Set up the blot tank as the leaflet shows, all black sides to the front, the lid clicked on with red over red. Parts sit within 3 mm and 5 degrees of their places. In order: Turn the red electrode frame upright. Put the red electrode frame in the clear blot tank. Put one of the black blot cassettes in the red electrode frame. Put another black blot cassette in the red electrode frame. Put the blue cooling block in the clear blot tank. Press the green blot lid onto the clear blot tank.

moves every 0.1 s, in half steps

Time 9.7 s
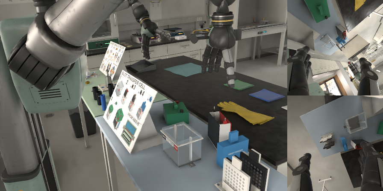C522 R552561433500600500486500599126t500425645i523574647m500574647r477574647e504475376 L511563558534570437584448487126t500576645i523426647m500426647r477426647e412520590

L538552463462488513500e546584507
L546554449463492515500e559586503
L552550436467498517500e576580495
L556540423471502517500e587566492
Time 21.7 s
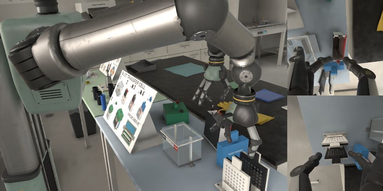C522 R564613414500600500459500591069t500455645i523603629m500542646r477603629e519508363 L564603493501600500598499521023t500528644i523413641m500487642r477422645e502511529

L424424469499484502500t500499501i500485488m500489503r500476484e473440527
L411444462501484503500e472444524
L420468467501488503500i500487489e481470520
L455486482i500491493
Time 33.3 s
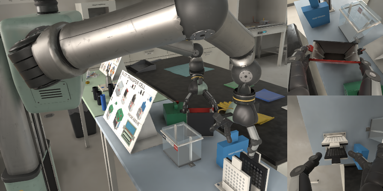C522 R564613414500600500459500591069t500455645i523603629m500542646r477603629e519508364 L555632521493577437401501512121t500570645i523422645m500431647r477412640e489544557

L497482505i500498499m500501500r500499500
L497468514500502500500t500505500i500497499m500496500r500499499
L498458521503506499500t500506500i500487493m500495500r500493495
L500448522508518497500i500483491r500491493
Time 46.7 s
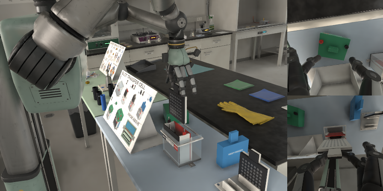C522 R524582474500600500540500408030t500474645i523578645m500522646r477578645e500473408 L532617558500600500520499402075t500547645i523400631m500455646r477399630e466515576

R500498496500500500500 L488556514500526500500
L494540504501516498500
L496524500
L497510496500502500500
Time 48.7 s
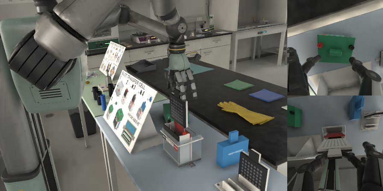C522 R525586473500600499540499409030t500474645i523578645m500522646r477578645e501475410 L531627560500600499507499400075t500547645i523400631m500455646r477399630e467520577

R499520497
R499520497
R497522496
R496522498
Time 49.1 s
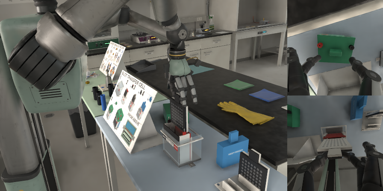C522 R525592473500600499540499409030t500474645i523578645m500522646r477578645e503478411 L531627560500600499507499400075t500547645i523400631m500455646r477399630e467520577

R496524498
R497530496
R497540496
R499552497
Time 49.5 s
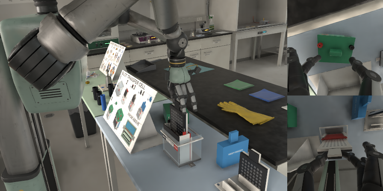C522 R525600473500600499540499409030t500474645i523578645m500522646r477578645e505482413 L531627560500600499507499400075t500547645i523400631m500455646r477399630e467520577

R498562499e529554514
R499566497e536564509
R497570496e535570506
R497562496e528562507
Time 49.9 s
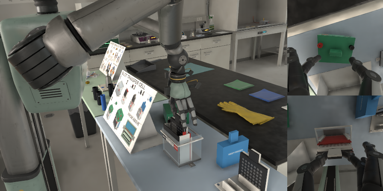C522 R525616473500600499540499409030t500474645i523578645m500522646r477578645e512494414 L531627560500600499507499400075t500547645i523400631m500455646r477399630e467520577

R496552498e521556506
R498538499e516544504
R497526496e511532501
R499512497e506520501
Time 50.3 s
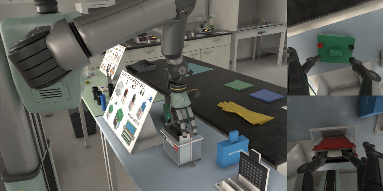C522 R525624473500600499540499409030t500474644i523578645m500522646r477578645e516504415 L531627560500600499507499400075t500547645i523400631m500455646r477399630e467520577

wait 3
Rt500506498m500489497 L499498497
R496498498t500500501m500499500
Rt500499500m500501500
R499496497
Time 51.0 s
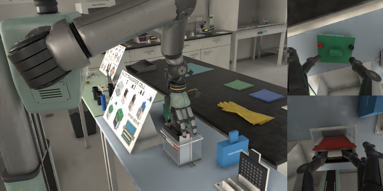C522 R525624473500600499540499409034t500473645i523578645m500524647r477578645e516504415 L531627560500600499507499400075t500547645i523400631m500455646r477399630e467520577

R499496497t500499500m500500499
R499494497m500501500
R497486496t500495500i500502499m500505500r500502499
R497474496t500491500i500513493m500510500r500513493
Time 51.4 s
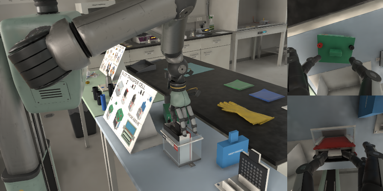C522 R525621473500600499540499409039t500470645i523579644m500527646r477579644e516503414 L531627560500600499507499400075t500547645i523400631m500455646r477399630e467520577

R501456494t500489500i500514492m500512500r500514492
R508442488t500488500i500516490m500512500r500516490
R520432479t500490500i500512491m500510500r500512491
R534434463i500510492r500510492
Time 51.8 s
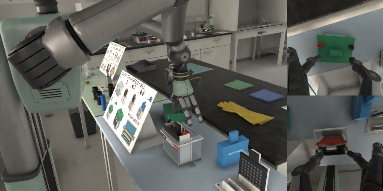C522 R528609470501600499540499409064t500458645i523598633m500540646r477597633e515496409 L531627560500600499507499400075t500547645i523400631m500455646r477399630e467520577

R553440448500498500500
R568450436
R579470423
R589484415i500501499r500501499e513510442
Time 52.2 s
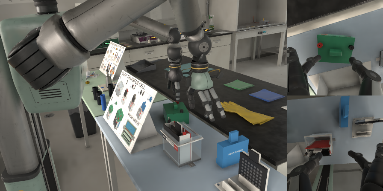C522 R544600455501600499541499409069t500456645i523602630m500542646r477602630e514489397 L531627560500600499507499400075t500547645i523400631m500455646r477399630e467520577

R593494412502500501500e523534440
R595500409e525546441
R592508410e520546456
R588514414e518548469
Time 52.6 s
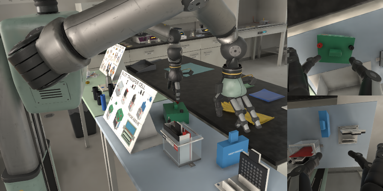C522 R565601436500600500541500409069t500456645i523602629m500542646r477602629e518497384 L531627560500600499507499400075t500547645i523400631m500455646r477399630e467520577

R579524423e517548484
R566534435e516548495
R549536451e515550501
R537536462
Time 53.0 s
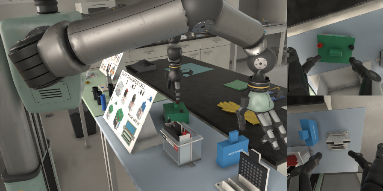C522 R578608423499600500541500409069t500456645i523602629m500542646r477602629e522507381 L531627560500600499507499400075t500547645i523400631m500455646r477399630e467520577

R517530479
R505524489
R499512497
hold
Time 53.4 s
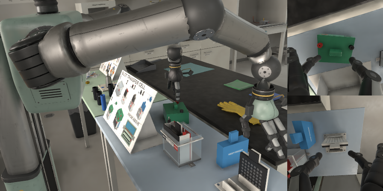C522 R580613421500600500541500409069t500456645i523602629m500542646r477602629e523511381 L531627560500600499507499400075t500547645i523400631m500455646r477399630e467520577

hold
hold
R497506496t500502500m500498500
R497516496t500505500m500495500
R496528494t500509500m500491500
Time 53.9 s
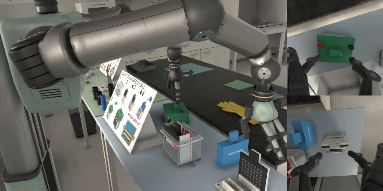C522 R580615421500600500541500409066t500457645i523602629m500541646r477602629e523512381 L531627560500600499507499400075t500547645i523400631m500455646r477399630e467520577

R496534496t500511500m500489500
R497538496503502499500t500512500m500488500
R497536496t500512500m500488500
R497528496t500512500m500488500
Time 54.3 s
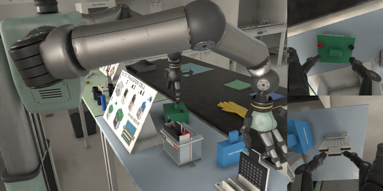C522 R580622421500600500540500409044t500468645i523602629m500530646r477602629e524517381 L531627560500600499507499400075t500547645i523400631m500455646r477399630e467520577

R496520498t500502500m500498500
R496510498t500504498i500498502m500494498r500498502
R497504496t500508497i500494505m500486495r500494505
Rt500512496m500481493r500494505
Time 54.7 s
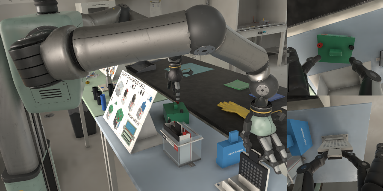C522 R580626420500600501540500409032t500474644i523601631m500523646r477601631e524519381 L531627560500600499507499400075t500547645i523400631m500455646r477399630e467520577

Ri500494505m500483494r500494505
Rt500513496i500494505m500482494r500494505
Ri500493505r500493505
Ri500493505r500493505
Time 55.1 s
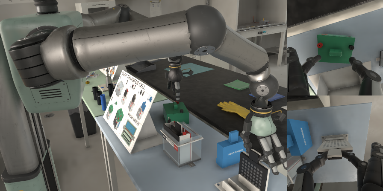C522 R580626420500600501540500409030t500474644i523593637m500522646r477593637e524519381 L531627560500600499507499400075t500547645i523400631m500455646r477399630e467520577

Rt500512497i500493504r500493504
Ri500493504r500493504
R496488498
R496476498i500494503r500494503
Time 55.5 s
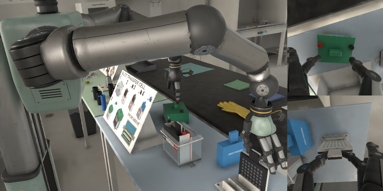C522 R580625420500600501540500409030t500474644i523585642m500523646r477585642e524519381 L531627560500600499507499400075t500547645i523400631m500455646r477399630e467520577

R498454499
R496436498i500495502r500496502
R492414503500500500500i500496502r500496502
R482402509
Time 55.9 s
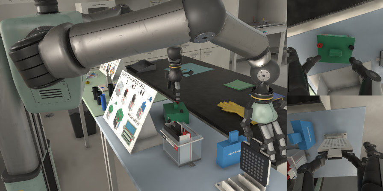C522 R579612421500600501540500409030t500474645i523579644m500523646r477580644e522511379 L531627560500600499507499400075t500547645i523400631m500455646r477399630e467520577

R473394518
R460396527
R447404538
R435420550
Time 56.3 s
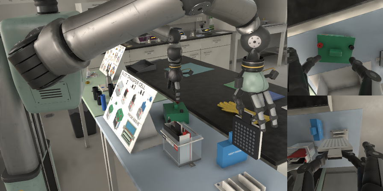C522 R572590427501600501540500409030t500474645i523578645m500523646r477578645e518497378 L531627560500600499507499400075t500547645i523400631m500455646r477399630e467520577

R421440559499500502500
R411454570e483460525
R405470573e483462534
R403482574e488476537
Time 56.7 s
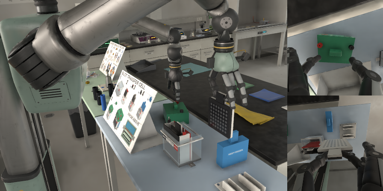C522 R553580443501600500540500408030t500474645i523578645m500523646r477578645e514488381 L531627560500600499507499400075t500547645i523400631m500455646r477399630e467520577

R402490576
R403496574
R411502567
R420504563
